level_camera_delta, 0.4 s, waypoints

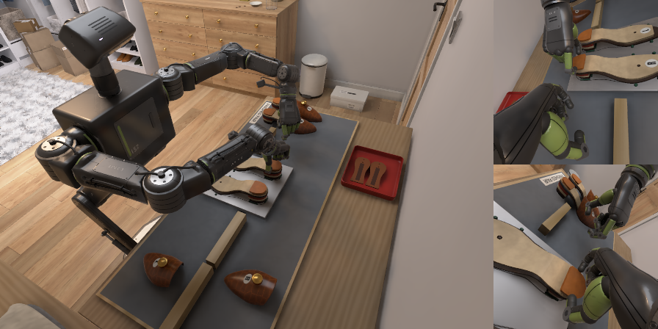R 61 702 727, 9 99 -6, 46 2 89, 28, tips 17 19 108, 16 78 108, 7 45 63, -10 43 56, -22 42 51. L 100 686 885, -12 99 7, -12 -9 99, 27, tips 16 -18 106, 16 -76 108, 6 -44 74, -9 -40 66, -22 -39 59. Base. Camera 775, -3 69 72, 100 5 0

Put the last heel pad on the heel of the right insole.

R498506500500500500485t500516494i503482493m500500500r500500500l501500501 L501500500500500500499t504498502i500497501m500500502r500500500l500500500 B500500500
